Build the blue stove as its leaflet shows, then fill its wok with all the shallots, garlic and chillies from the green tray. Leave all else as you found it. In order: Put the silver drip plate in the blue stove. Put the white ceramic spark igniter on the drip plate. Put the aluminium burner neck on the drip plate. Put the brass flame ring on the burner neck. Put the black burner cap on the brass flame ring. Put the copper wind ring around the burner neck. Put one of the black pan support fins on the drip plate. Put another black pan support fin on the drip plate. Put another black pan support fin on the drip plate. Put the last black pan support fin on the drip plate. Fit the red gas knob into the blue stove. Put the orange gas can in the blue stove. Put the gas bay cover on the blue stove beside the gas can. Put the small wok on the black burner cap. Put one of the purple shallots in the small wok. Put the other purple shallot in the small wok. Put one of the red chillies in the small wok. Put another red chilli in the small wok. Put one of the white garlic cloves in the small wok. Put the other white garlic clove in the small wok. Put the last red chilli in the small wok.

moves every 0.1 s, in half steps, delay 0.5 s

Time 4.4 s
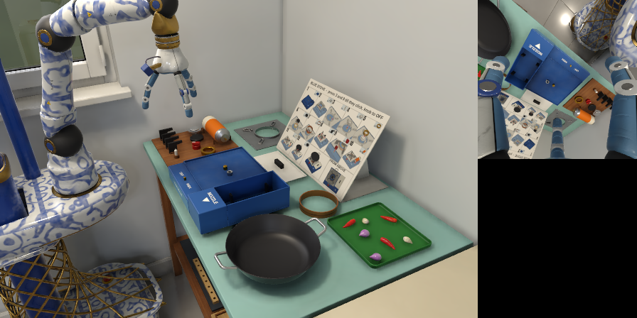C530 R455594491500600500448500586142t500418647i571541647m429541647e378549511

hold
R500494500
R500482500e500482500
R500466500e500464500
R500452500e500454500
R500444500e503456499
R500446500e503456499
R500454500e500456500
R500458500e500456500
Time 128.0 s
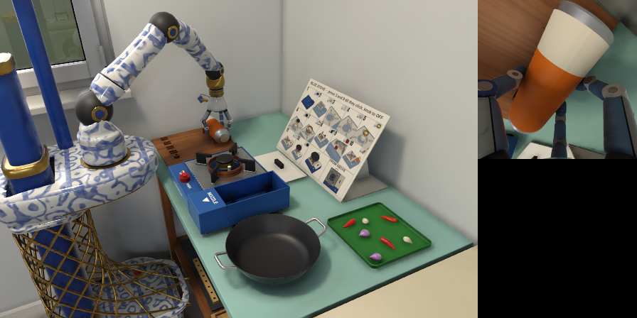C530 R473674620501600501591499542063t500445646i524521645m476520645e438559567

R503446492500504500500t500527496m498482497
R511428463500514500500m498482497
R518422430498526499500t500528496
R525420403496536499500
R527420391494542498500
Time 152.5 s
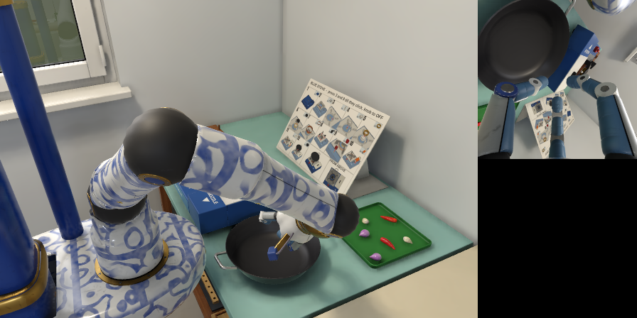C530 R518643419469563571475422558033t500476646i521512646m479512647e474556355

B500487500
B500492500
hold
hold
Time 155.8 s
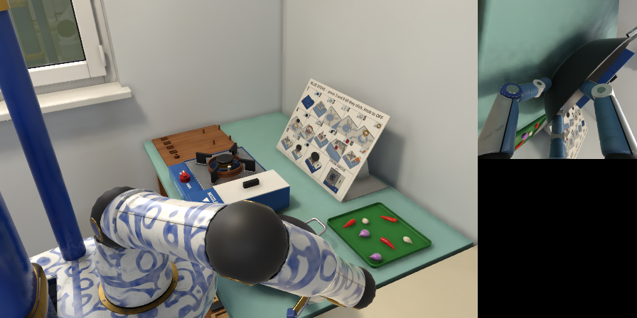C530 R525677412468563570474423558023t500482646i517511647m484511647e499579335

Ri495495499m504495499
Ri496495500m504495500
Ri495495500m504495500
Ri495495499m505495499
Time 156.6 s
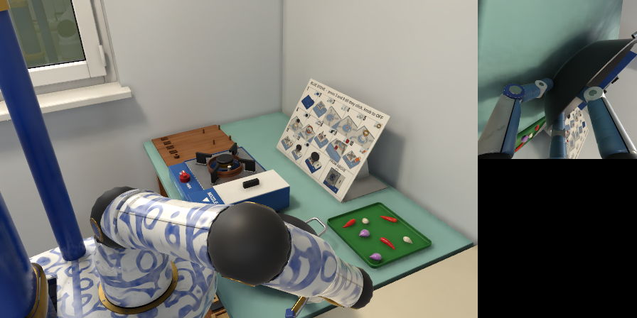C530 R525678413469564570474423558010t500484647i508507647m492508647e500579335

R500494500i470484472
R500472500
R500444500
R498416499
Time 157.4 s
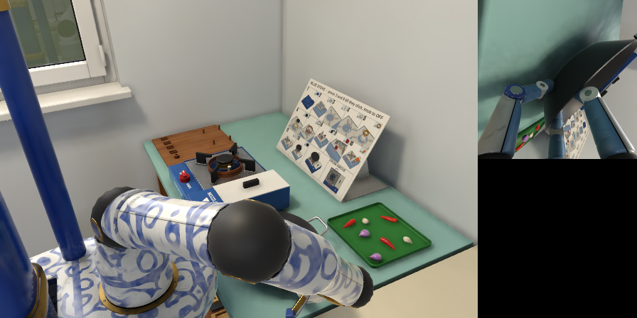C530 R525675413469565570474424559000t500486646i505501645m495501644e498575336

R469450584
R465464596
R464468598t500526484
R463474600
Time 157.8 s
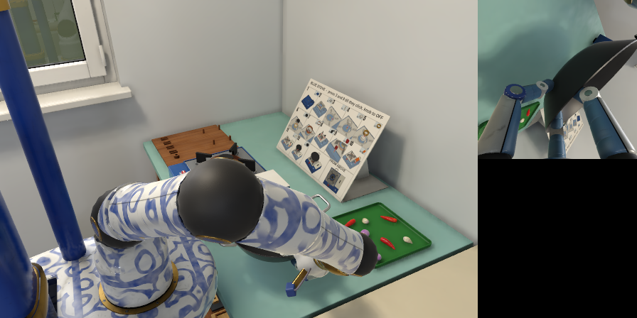C530 R525657414470566569473425560000t500486646i505501645m495500644e491563338

R463482601
R462490603
R462494603
R462496603
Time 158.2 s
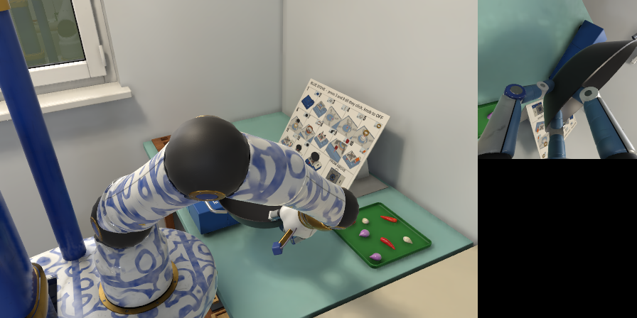C530 R519646430469566569473424560000t500487645i504501645m495500644e489554346

R463496601e537508559
R463496601e534508567
R465496602
R465498602
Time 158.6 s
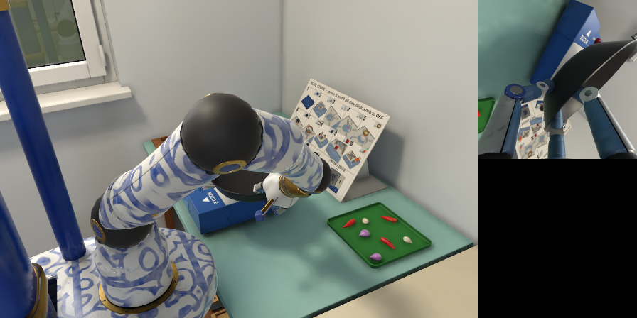C530 R511642452469565569473424560000t500487645i504501645m495500644e494552355

R465498602
R465498602
R467498594
R476506570
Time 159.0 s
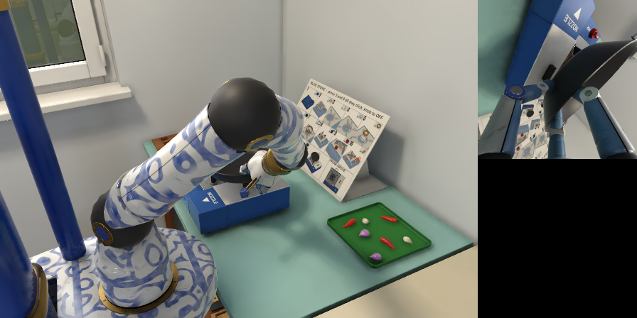C530 R503642474469565569473424559000t500487645i504501645m495500644e501552369

R486514540
R497512516
hold
hold
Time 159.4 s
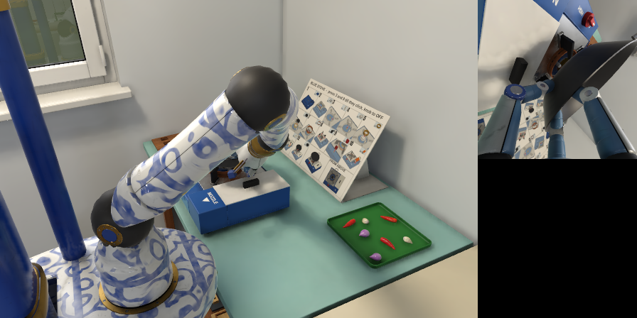C530 R496641495469565569474424559000t500487645i504501645m495500644e505553387

hold
hold
R500498500506500502500
R498502499502500501500
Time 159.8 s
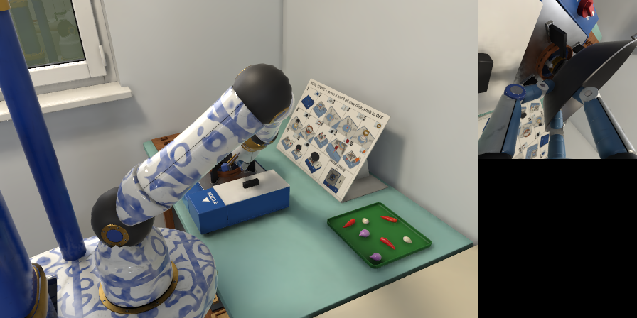C530 R492644506469565570474424559000t500487645i504501645m495500644e507556396

R497512501492500497500
R497518503489500496500m531485472
R499518504
R502514501
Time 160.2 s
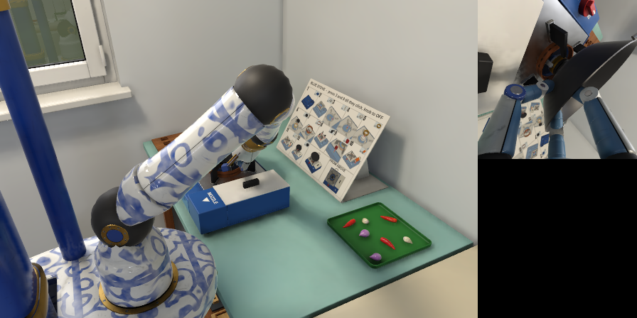C530 R492644506469565570474424559000t500487645i504501645m495500644e508556396

R501510498
R498508499
R498506499
R501504498t500525484
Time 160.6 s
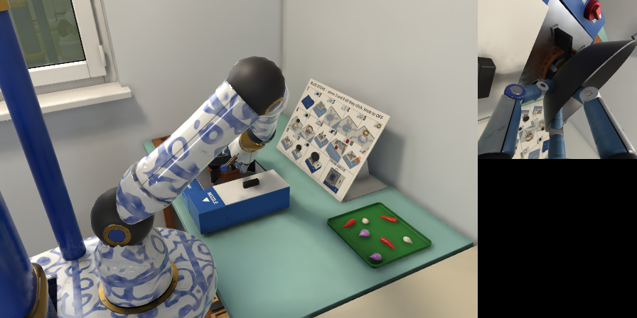C530 R491647506470570566472428564000t500487645i504501645m495501644e505554400

Ri470483472
Rt500524485
hold
Rm531485472
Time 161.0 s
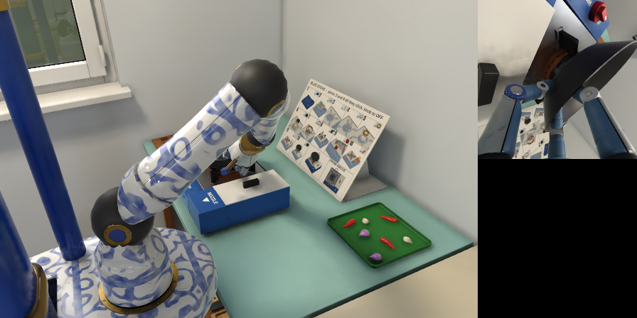C530 R492650506470570566472428564000t500487645i504501645m495501644e506555402

R500498500504500501500
Ri470483471
R500498500502500501500
hold
R500498500504500501500
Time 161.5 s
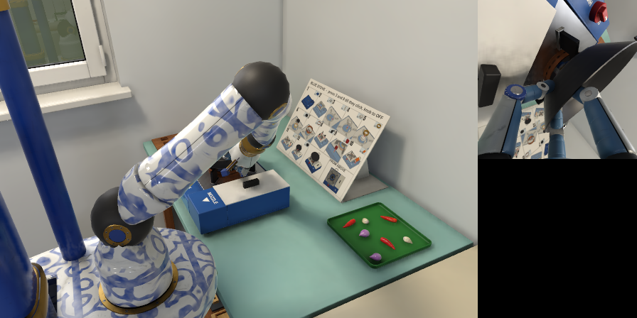C530 R492650506470569566472428563000t500488645i504502645m495501645e507556401

R501498498
Ri471483472m530485472
hold
Ri472483472m529485472
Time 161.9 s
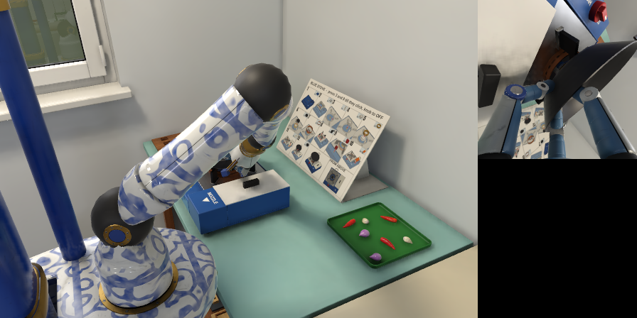C530 R492650506470569566473427563000t500487645i504501645m495501645e507557401

Ri473483472m528485472
hold
Ri474484472m527486472
Ri475484472m526486473
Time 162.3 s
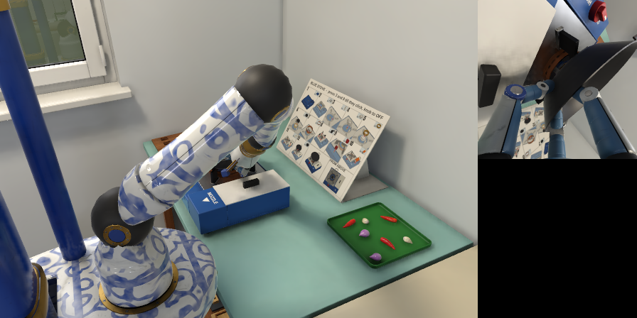C530 R492650506470568567473427562000t500487645i504501645m495501644e508557400

R500500500500500500500t500515492i486489486m515491486
Rt500503499i503498499m498498499
Rt500499500i507500501m493499501
Rt500498500i508500501m492499501
Rt500498500i507499501
R501500498t500498500i504499500m495499500
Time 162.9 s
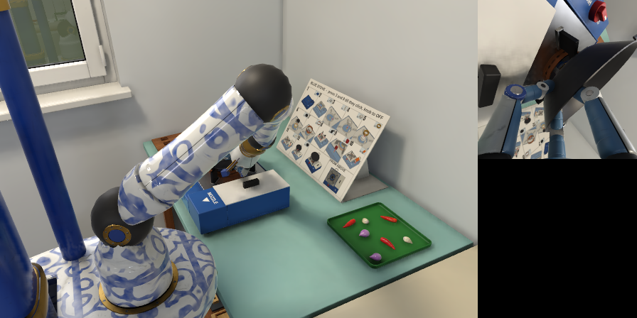C530 R492650506470568567473427563000t500488645i504502644m495501643e508557400

Rt500492500i509504501m490505501
Rt500487500i513509501m487509501
Rt500490501i513510502m488510502
Rt500497501i509508501m492509502
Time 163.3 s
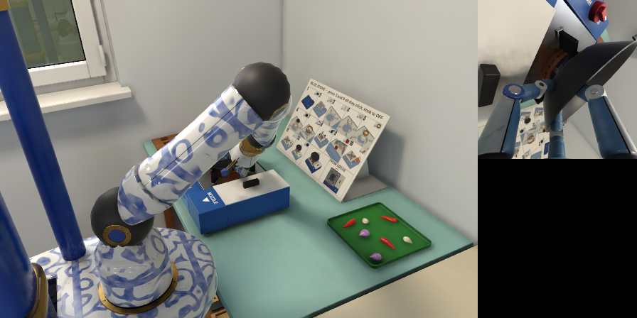C530 R492650506470569566472427563009t500485645i510504645m490503644e507556401

Rt500502501i501502501m499502501
R499500502498500499500t500503500i498499500m502499500
R499500502497500497500t500502500i497498500
R500498500m502499500
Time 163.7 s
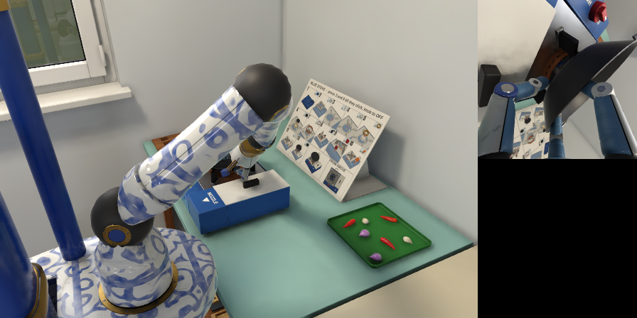C530 R492650506470568567473427563036t500473646i522511646m477511646e508557400

R501494496i498499500m502499500
R505486493
R506478489
R508466484i499500500m501500500
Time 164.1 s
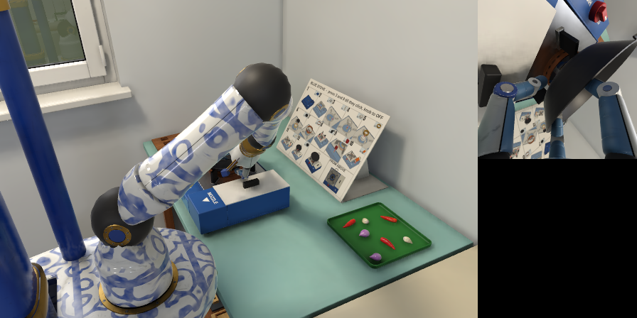C530 R492650506470569566472428563037t500475646i524513647m476513647e507557401

R510458478
R513454475
R526462467495506496500
R556478449487516489500
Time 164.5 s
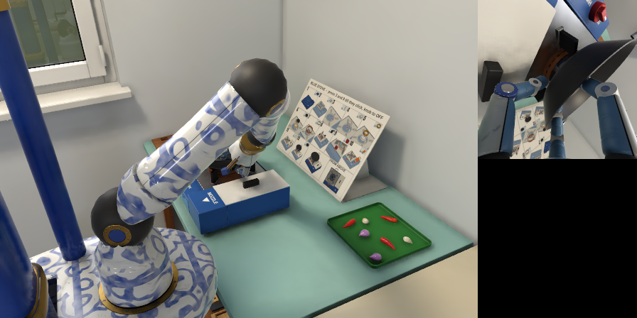C530 R492648505471570566472428564034t500476646i522512647m478512646e506555401

R579492432481524483500t500501500i498499500m501499500
R592498424477526479500t500506498i492495497m507496497
R598498420476528477500t500501500i498499500m501499500
R600498418476530477500i501500501
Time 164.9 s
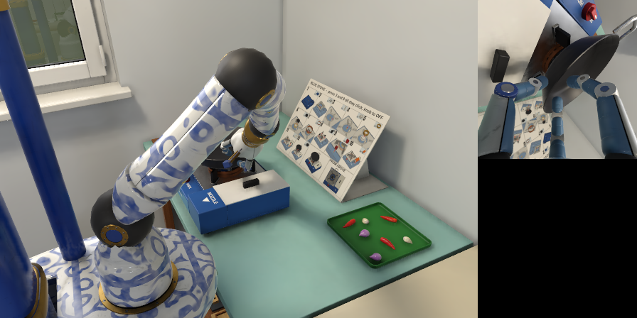C530 R495640500472570566472429564033t500476647i521512647m479512646e501549395

R600498418474530476500t500498501i503502501
R600498420474530476500
R600496420477532475500
R598498420479532474500
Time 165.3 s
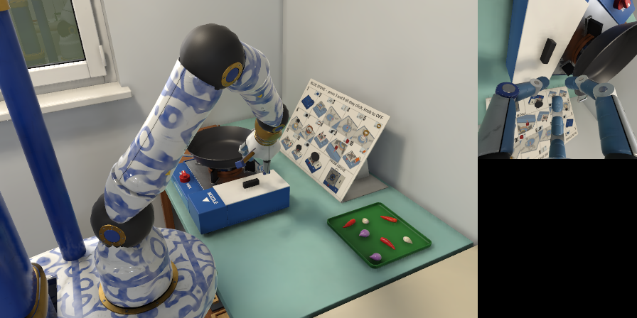C530 R512638486492581559476441577025t500479646i517510645m482510645e489539392

R595498421482530473500
R591498428484530473500
R579498436486526474500
R556500454490518480500
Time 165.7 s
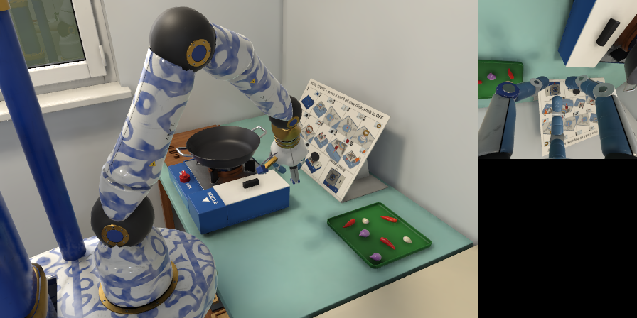C530 R533638468516589543486459590029t500477647i519511646m480511646e478533395

R536500470494512487500
R518500485
hold
hold
